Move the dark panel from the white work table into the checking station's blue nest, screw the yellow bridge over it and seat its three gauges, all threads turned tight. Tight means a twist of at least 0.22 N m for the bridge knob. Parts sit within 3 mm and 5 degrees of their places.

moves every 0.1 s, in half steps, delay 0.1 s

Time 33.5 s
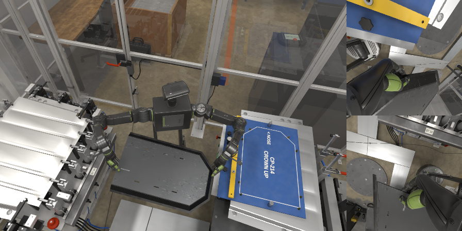C552 R424864409571546448460588525000t516541623i521555626m506553625r489554620l473552609e379849493 L580883418428516433489401489000t523450621i519439626m505450625r487451622l473449609e637867517

R504496502 B524502558
B526502563
Rm500488493 B527503566
B529504570
B531504575
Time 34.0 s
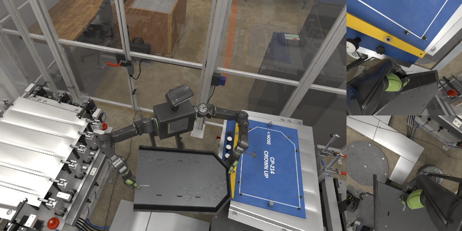C552 R462865380582546466456588515000t516541623i521555626m506553625r489554620l473552609e398850451 L612883426446516417492401486000t523450621i519439626m505450625r487451622l473449609e643867535

R505494504498500501500 B531504578
Rm499487492 B532504580
B533504582
B534504584
Ri498481492m497485491l501498499 Lm499510494 B535504585
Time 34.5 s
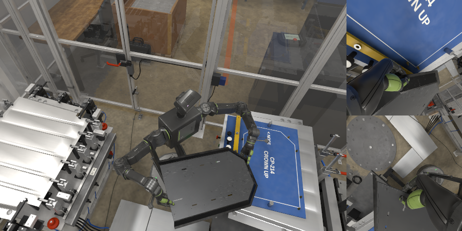C552 R519864358588546492453589500000t516541623i521555626m509553625r489553620l473552609e436850406 L647883446473516405497401485000t523450621i519439626m505450625r487451622l473449609e644867560

B535504586
Ri497483493m498486492 B535504586
Ri492488495m501492496l501499499 Lt488488493m503507496 B534504584
B534504583
Ri495483492 B533504581
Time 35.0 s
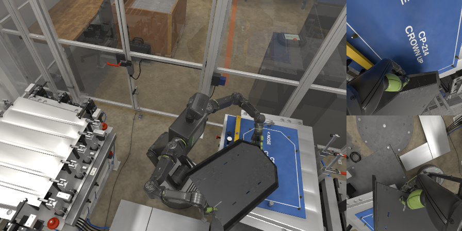C552 R582864354586546520456589485000t515542623i522557627m503554625r488554620l473552608e488850374 L676883478504516401502401484000t522450621i518439626m503451625r487451622l473449609e637867586

Rt497518492i497478490m502489494l502499500 B532504579
R501496504498500501500i498477489l501500500 Lm501509495 B531504575
B529503571
Ri497479491l501498499 B527503567
B526503563
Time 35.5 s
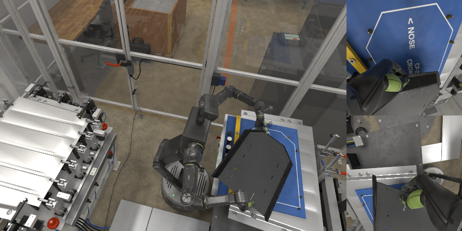C552 R636865367577547542461588473000t516542623i523555626m504554625r488554620l473554609e540850360 L692883512531516406506401485000t522451621i518439626m504450625r487451622l473449609e625867605

R496494505i496481492l500498499 B524502558
Rt495519491i494484493l500499499 B522502553
R498496504498498501500 B519502547
Ri495481491 B516501541
R495494503t496518492i496479491 B514501535
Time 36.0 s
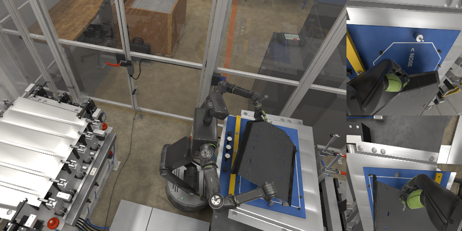C552 R670865384567547557467588466000t516542623i523556627m504554625r488554620l473554608e577850359 L698883538549516414509401487000t522450621i518439626m504451625r487451622l473449609e614867616

B512501528
B509501521
B506500515
B503500508
hold
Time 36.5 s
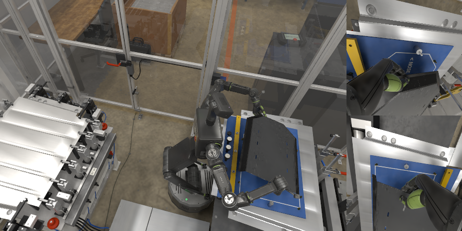C552 R682864393563547562470588463000t516542623i523556627m504553625r488554620l473554608e592850361 L698883548555516418510401488000t522451621i518439626m504450625r487451622l473449609e609867619

Ri496479490l500499500
hold
hold
R501496504498500501500
hold
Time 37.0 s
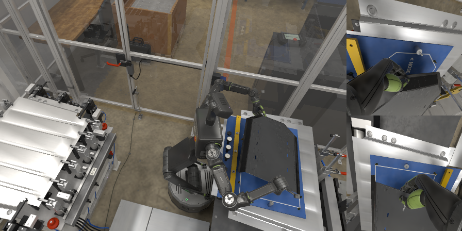C552 R682864393563547561470588463000t516541623i525555626m504553625r488554620l473555609e592850361 L698883548555516418509401488000t522451621i518439626m504450625r487451622l473449609e609867619

hold
R497496502
hold
hold
R501498502498500497500 L500504500500500500500
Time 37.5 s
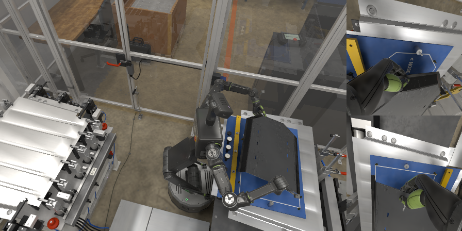C552 R682864393563547561470588463000t516541623i525555626m504553625r488554620l473555609e592850361 L698883548555516418509401488000t522451621i518439626m504450625r487451622l473449609e609867619

R507500503 L503512501501500502500m501510494
R512504504 L506520498502502503500
R514508503 L509524496503502505500
R515512504501502504500t497519492i494479490r500498499l501498499 L512532492506502508500
R515516504501502509500 L512536492507502510500
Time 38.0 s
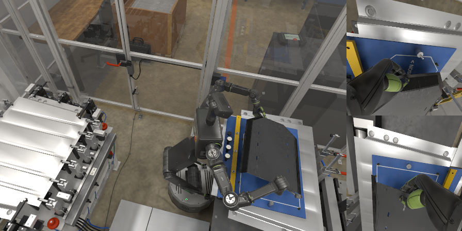C552 R685867393564547561470588463000t516541623i525555626m504553625r488554620l473554609e594849361 L700890548554520418513402485000t521451621i518439626m503451625r487451622l473449609e612869618

R516520506502502513500 L512538492508504512500l500502499
R515522507502504518500i495478489l500499500 L510542490508504512500
R512522506504504524500 L510542490508504512500
R507522507505504528500 L508542490508504512500
R505518507505504528500 L506536491508504509500
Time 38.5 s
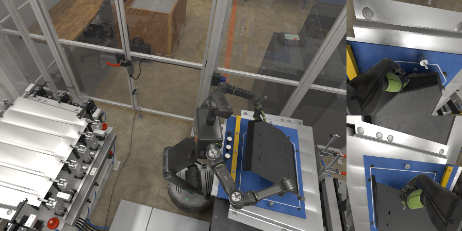C552 R689874393556556561453582468000t516541623i522555626m504553625r488554620l473554609e602847364 L703902547550531419523405478000t522450621i518438626m503452624r487451622l473451608e618872614

R503516505507506527500 L502532492507502507500
R502514506505506525500 L500528493503502505500
R502512506504504524500t499520491r500496498l502494498 L500526493502502503500
R500510507504502519500t500523491i498483492 L500520493
R499508506502502518500t502526489i498487493m500493496l501492498 L501516494
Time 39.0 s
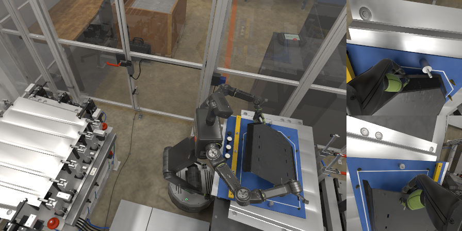C552 R690878393548563561438574473000t512535625i521548623m504551624r488555620l473560610e610845367 L704909546549535420526407475000t522451621i518438626m503452625r487451622l472450609e620874612

R499506506t504529488i499489494m500495497r501497499l500493498
hold
Rt505530488i496492496m500496498l499493498 L501506494
hold
L499508496t495491496i502520492m502506496l501501500
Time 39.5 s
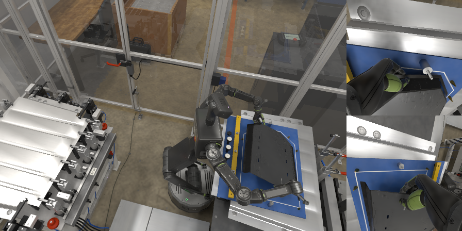C552 R690879393547563562437573474000t511535624i521548623m504551624r489555621l473562609e610845367 L704910546549535420526407475000t522451621i518439626m503452625r487451622l472450609e620875612

R496500505t507529488i499490495l499493499 L498508497t497497499i501506498m501502499
R497500502 L497508499t500501500i499499500m500499500r500499500l500499500
Rt508529488i499490495l498493499 L498508501t498503500i499496500m499496500r500496500l499497500
Lt498505500i499494500m499494500r500494500l499496500
L498506501t495515501i501492499m499486500r500487500l499487500
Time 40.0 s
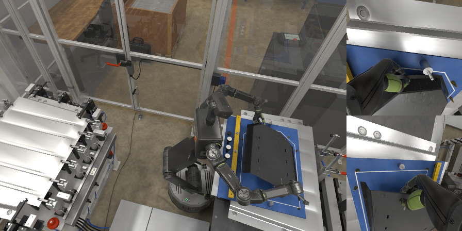C552 R690879393547563562437573473000t512535625i521548623m503551624r489555621l473563610e610845367 L704911546548536420526407474000t523455621i518436626m503448624r488448622l471447609e620875612

Rt508530488l497492498 L497506502t492519502i502498499m500487500r500490500l500487500
Rt509530488i499491496r500496498 Lt490520503i502502500m501490501r500492500l501492500
L495502503t490516502r500495500l501494500
Rm501496498l497493499 L490500514t492510501i501502500l501497500
Rt510530488 L482496530m501500500
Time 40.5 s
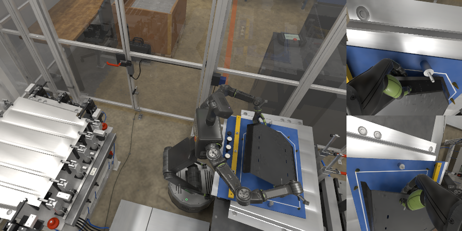C552 R690879393547563562437573473000t512535625i520548624m504551624r488555620l473562609e610845367 L703912547548536420527407474029t513479625i520435626m503435625r487436622l472434609e619875612

L471486549t497499500
L464474561t503493500
Rt511530487l497492499 L469448553t504491500
Rl496492499 L478426539t504493500e478468518
L488418525e492466510
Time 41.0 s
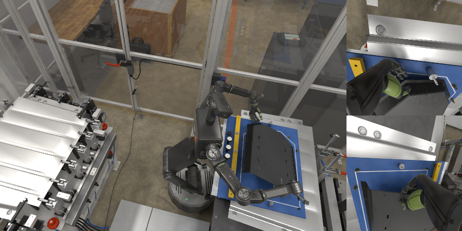C552 R690878393547563562438573473000t512535625i520548624m504551624r488555620l472562610e610845367 L696902559548536420526407474023t514473625i521435625m504435625r487435622l473433609e610869619

Ri499492496 L491422518
Rt512531487l497493499 L493438515
Rr500496498 L494456509
Rl497492499 L496476505
hold
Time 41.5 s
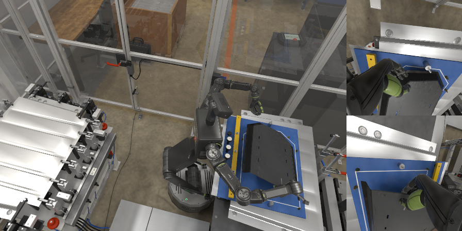C552 R690879393547563562438573473000t512535625i519548624m504551624r488555620l472562610e610845367 L694887562548536420527407474021t515471625i521435625m504435625r487435622l473433609e609864620

Rt513531487i501493497m500497499l497491498
Rl497492498
Ri500493497
Rl496493499
Rr501495498 L499500503
hold
Rt513531486
Rt514532486
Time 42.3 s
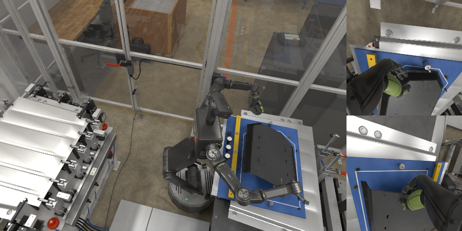C552 R690879393547563562438574473000t513535625i520548624m504551625r488555620l472562610e610845367 L694888562548536420527407474021t515471625i521435625m504435625r487435622l473433609e610864620

Ri500494497
Rr500495497
R503502498498502511500 L499492503504506495500t500512500i500488500m500488500r500490500l500488500
R517508493497496509500 L499480503511516485500t500519500i500481500m500482500r500482500l499481500
R526510489496492505500t514532486l496491498 L496468505519528478500m500483500l500483500
R528512488495492503500 L490460510524536471500r500489500
R524510489494492502500t514531486l496491498 L480458514528542466500
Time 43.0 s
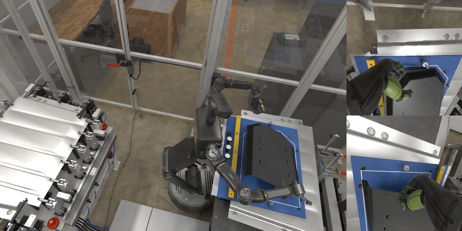C552 R695880391545562564443575467000t514535625i521549624m504551625r488554620l472560610e614845369 L693882563538540417506409459057t514489625i521417625m504417625r487417622l472414609e609863620

R517508493496492501500e527488515 L471464518531544467500l500499500
R511504495494492499500i499492497 L464474522532544468500
R505502497496494498500l496492499 L461484524531544471500
R499504498495494493500t512529487i499490496 L460492523532544473500
R496504501494494487500l497493498 L459498521533544475500
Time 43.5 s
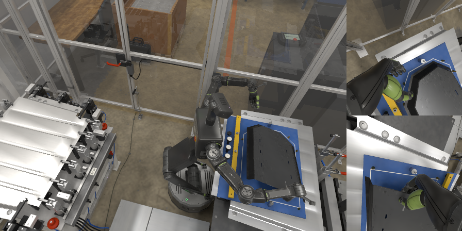C552 R699883389546560566455579459000t517537624i521551625m504552625r488554619l470557610e613845369 L684877568517557420460430441059t515491624i521416625m504416625r487415622l472413609e601860623

R494502502493492483500t509528488i498488495l498492498 L459502521535544476500
R492502503492490478500 L459504521535544476500
R493502505492488478500l499493498 L460504520536546478500
R493502505493488486500t508527488m500495498l500492498 L460508520537546479500
R498502511495490493500 L461510517538544481500
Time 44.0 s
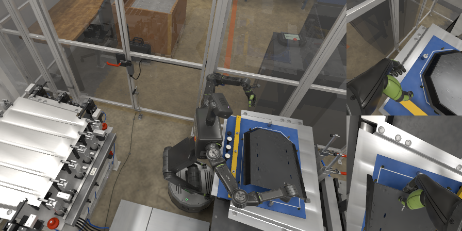C552 R698884389552553567478584450000t518538624i520552625m504552625r488554619l470555610e604849364 L673879574502580440424462447059t515491624i521416625m504416625r487415622l472413609e590858626

R505502518497490499500t506526488i500486493m501495497l501492498 L461512517539544483500
R509504523498490504500t504525489 L459512518539544483500
R508508526500488507500t503524489l502492498 L459514518540544484500
R505514521501488509500 L459516518541544486500
R500522510501488509500t501523490m500493497l504492497 L458516517541544489500
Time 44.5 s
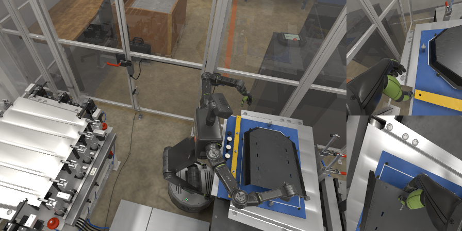C552 R700887392546553571485584448000t520540623i519553625m504553625r488553619l469554610e606850365 L662884579497597475404491474059t515491624i521416625m504416625r487415622l472413609e578855627

R496534505501486509500 L461516517538540491500
R494546502502486511500t499522491l506492497 L467516515533534492500
R494558499502484511500t498521491l506491497 L469514514523522494500
R493568497504482509500t496521491i501484493l507491496 L470514516511510498500
R494554499504486509500 L477510513
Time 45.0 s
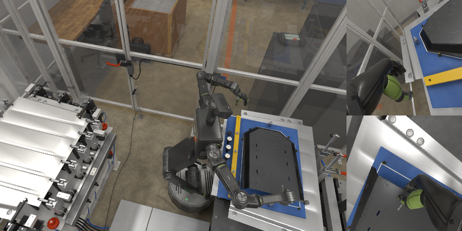C552 R699901390536551578490585449000t522541623i520554625m504552626r488553619l470554610e607854365 L654888583500600501400500498059t515491624i521416625m504416625r487415622l472413609e567851627

R495526503t493521491m501494496l508491496 L488504508
hold
Rt490522490m500495497l506493496
hold
R496500505496494505500t488522490l506494497
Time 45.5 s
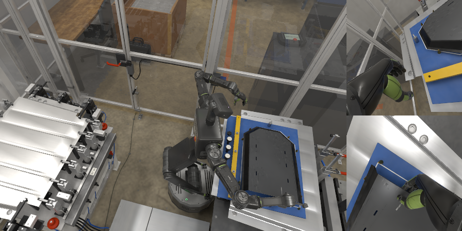C552 R699905390534550580490586450000t523539623i525553625m503552625r488553619l474554609e608855366 L652889584500600501400500498059t515491624i521416625m504416625r487415622l472413609e565851627

R496504505496492505500l505495497
R496508505495490506500t487523490l504496497
R496510505495490506500l503497498
R498514504497490507500i494485494l502498498
R497516502497492507500l501499498
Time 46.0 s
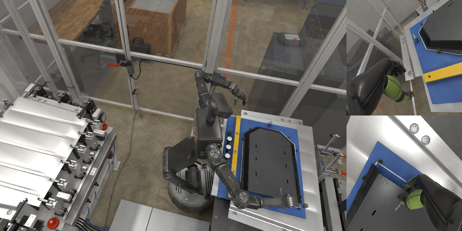C552 R699908389529551581491586449000t520539624i524554626m503552625r488553619l476556609e610856366 L652889584500600501400500498059t515491624i521416625m504416625r487415622l472413609e565851627

R495518503496492505500i496483493m501495497
R495518503496494505500t492522490r501496498l500498499
R495520503498494504500
R495524503498494504500t492524489i494483493l499499499
R497518502498496504500
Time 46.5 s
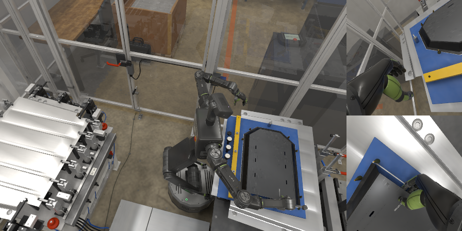C552 R699914389526550583492586450001t517538624i526554626m503552625r488554619l475559608e612858367 L652889584500600500400500498059t515491624i521416625m504416625r487415622l472413609e565851627

R494508502i494482492r500497498l500497499
hold
hold
hold
R495500503498498504500t497512496i498491497m501497499r500498499l500499499
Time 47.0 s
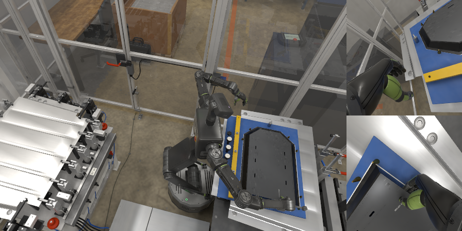C552 R699916389525550583492586450000t515538624i523554626m503552625r488555619l474559608e613858368 L652889584500600500400500498059t515491624i521416625m504416625r487415622l472413609e565851627

R497500502t501500500i499500500m500499500r500500501l499500500
R497496502t500498500i500502500m500502500r500502500l500502500
Rt500496500i500503500m499504500r500504500l500504500
R497496502498498504500t499492500i500509500m500509500r500505500l500506500
R496496498t499492500i500508499m500510499r500510501l498509501
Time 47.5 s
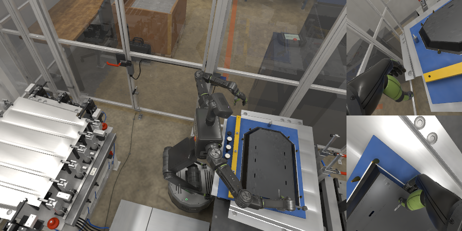C552 R699916389523551583491586450010t516533624i522559626m503557626r488559620l474564608e614858368 L652889584500600500400500498059t515491624i521416625m504416625r487415622l472413609e565851627

R495496486498500501500t499497500i499506499m501507500r500506501l499507501
R492496471i499501499m501503500r500502501l499501500e498492497
R487484453i499499500l500496500
R485466443498500501500
R488434457492500503500
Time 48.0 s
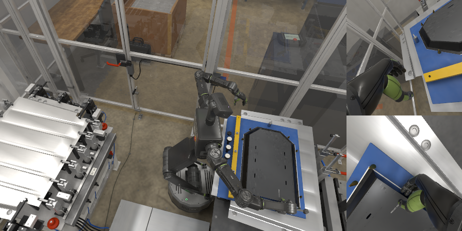C552 R697912380523552583490586449019t515530624i521564625m504564625r488563621l473567609e613856368 L652889584500600500400500498059t515491624i521416625m504416625r487415622l472413609e565851627

R495406482485500506500i500499500
R499394498480500509500
R501400504480500509500
R501422504485500506500
R499446503489500505500r500501500
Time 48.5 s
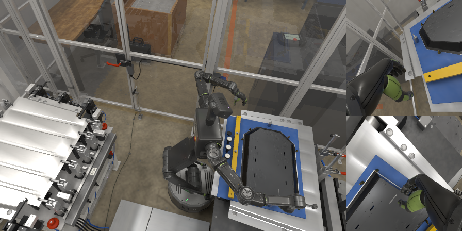C552 R696889377519565574485576437018t515530624i521563625m504564625r488563621l473566609e615847370 L652889584500600500400500498059t515491624i521416625m504416625r487415622l472413609e565851627

R498470501
hold
hold
hold
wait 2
R499498503
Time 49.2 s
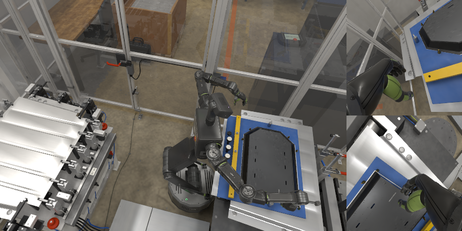C552 R696886377518567572484574435018t515530624i521563625m504564625r488564621l473566609e617846370 L652889584500600500400500498059t515491624i521416625m504416625r487415622l472413609e565851627

hold
hold
R498498501
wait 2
Rt500496501i500506502m500502501r500499500
Rt500483502i501520503m500513502r500488493l501495498
Rt500469501i502530501m501526502r501477475l505481488
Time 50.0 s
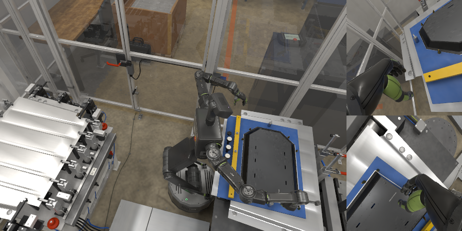C552 R696886378518567572484574435028t515525625i522570627m504567626r488561620l473565609e617846371 L652889584500600500400500498059t515491624i521416625m504416625r487415622l472413609e565851627

Rt500465499i502535497m502530501r502476454l507472468
Rt500473497m502529498r501489455l505480458
Rm501519497r500499475l501493467
Rr500502490
Rm500504499r500501496l500500496
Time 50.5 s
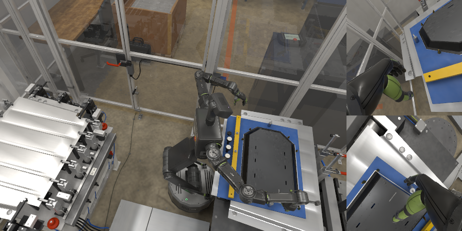C552 R696886378518567572484574435096t515489623i524605624m506605625r489540570l478539564e617846371 L652889584500600500400500498059t515491624i521416625m504416625r487415622l472413609e565851627

Rl501500498
Rr501500498l501500498 Lt500502500i500496501m500498500r500501499
Lt500509501i501489501m500493501r500516495l501506501
Rl500500498 Lt500516500i502486501m501485501r501536479l504528495
Lt501518498i502483498m502481500r502542455l507548473
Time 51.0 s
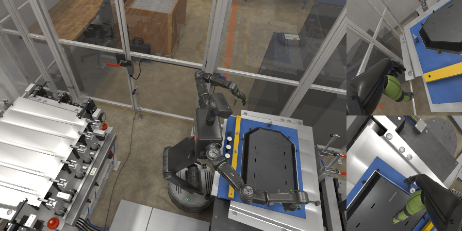C552 R696886378518567572484574435096t515488623i524605624m506606625r490540566l479539561e617846371 L652889584500600500400500498077t514499625i522405627m504409626r487433616l474423610e565851627

Lt501513498m502485499r502527452l505540455
Li501494498r502509470l503519459
hold
Lm500499500r501500498l500498493
Lr500500498l500499497
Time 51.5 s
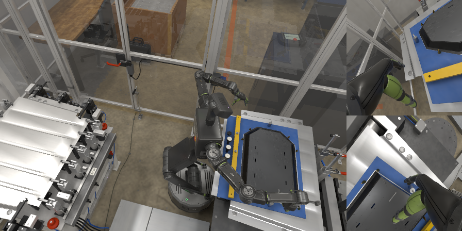C552 R696886378518567572484574435096t515488623i524605624m506606625r490540566l479539560e617846371 L652889584500600500400500498096t515512623i524396625m506394625r490460569l479461562e565851627

R499498503 Lr500499496l500499497
R503498508502502496500
R509500516507504493500 Lr500500498
R514500524512508489500
R517498532517510486500
R520494540523514484500
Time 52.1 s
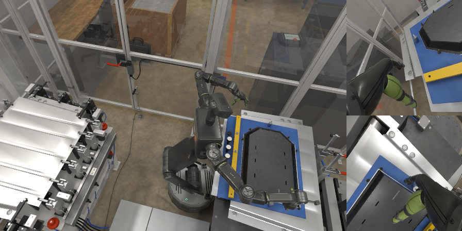C552 R699886382525561575486579441096t515488623i524605624m506606625r490540566l479539560e615848369 L652889584500600500400500498096t515512623i524396625m506394625r490460566l479461560e565851627

R523490547529516482500
R525484553534520482500e480510489
R524476556540524480500
R522466560545528481500
R518458561553530485500
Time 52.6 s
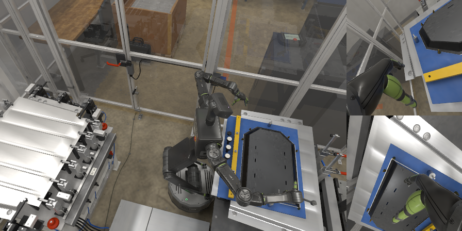C552 R707881396548530583492595470096t515488623i524605624m506606625r490540566l479539560e610851366 L652889584500600500400500498096t515512623i524396625m506394625r490460566l479461560e565851627

R514448556560534488500
R510438549566536491500
R502430542573538496500
R494428531577540503500
R488426518582540507500
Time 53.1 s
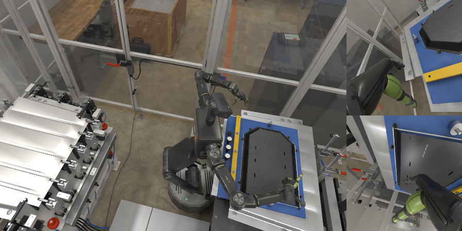C552 R711863409574481564499595530096t515488623i524605624m506606625r490540566l479539560e600855363 L652889584500600500400500498096t515512623i524396625m506394625r490460566l479461560e565851627

R483430507586540511500
R479438495590540518500
R477444484594538523500
R477454474597538528500
R479466466599536531500
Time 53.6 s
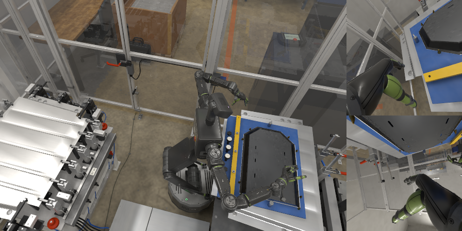C552 R708846406593465506510543590096t515488623i524605624m506606625r490540566l479539560e588856360 L652889584500600500400500498096t515512623i524396625m506394625r490460566l479461560e565851627

R481484462597536535500
R483502461591534537500
R478516464588534539500
R471532472586534543500
R463548482579532545500
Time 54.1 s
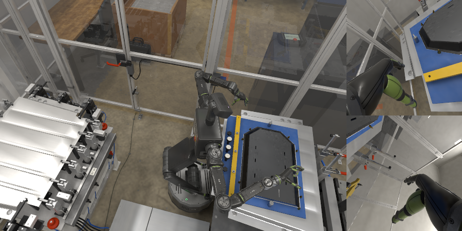C552 R702848394592516463540469586096t515488623i524605624m506606625r490540566l479539560e581856359 L652889584500600500400500498096t515512623i524396625m506394625r490460566l479461560e565851627

R455560492573530547500
R450566501566530547500e481492501
R444566510559528547500e481488501 Le501506497
R436566517553526549500
R430566522546526549500
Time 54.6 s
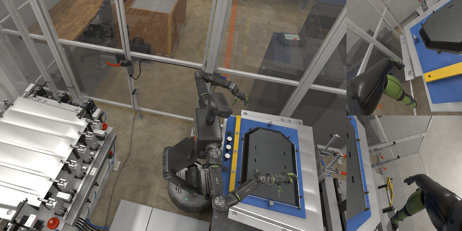C552 R688868394561573470578452542096t515488623i524605624m506606625r490540566l479539560e575854359 L652889584500600500400500498096t515512623i524396625m506394625r490460566l479461560e565852627

R429554524538524544500
R429550524534522542500
R434544524528518541500
R437536521523516537500 L500500500
R443530520517514532500
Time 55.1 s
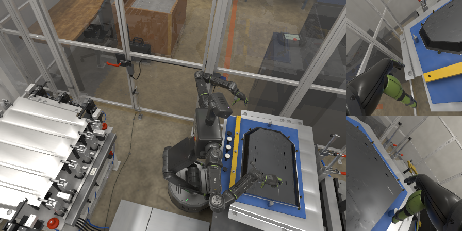C552 R667883401522597490597479512096t515488623i524605624m506606625r490540566l479539560e572853359 L652889584500600500400500498096t515512623i524396625m506394625r490460566l479461560e566852627

R449522518514512527500
R459516514510508522500
R471512510507506517500
R482506505504504509500
hold
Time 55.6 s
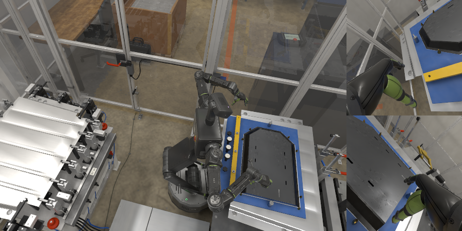C552 R655889406501600500600499502096t515488623i524605624m506606625r490540566l479539560e570852360 L652889584500600500400500498096t515512623i524396625m506394625r490460566l479461560e565851627

R500500500499500503500
hold
hold
R500498500
hold
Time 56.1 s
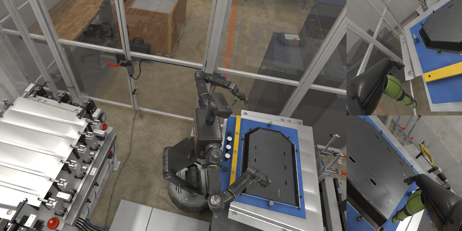C552 R655889406500600500600500501096t515488623i524605624m506606625r490540566l479539560e571852360 L652889584500600500400500498096t515512623i524396625m506394625r490460566l479461560e565851627

hold
R502498499
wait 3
B497501494
B491505480
B482509462
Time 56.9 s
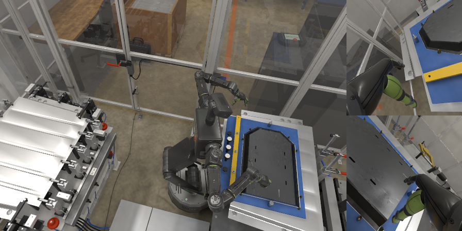C552 R653889405499600500600501500096t515488623i524605624m506606625r490540566l479539560e566852360 L653889583500600500400500500096t515512623i524396625m506394625r490460566l479461560e567851628

B475513448
B472515441
B472515441
B476512449
B483509463
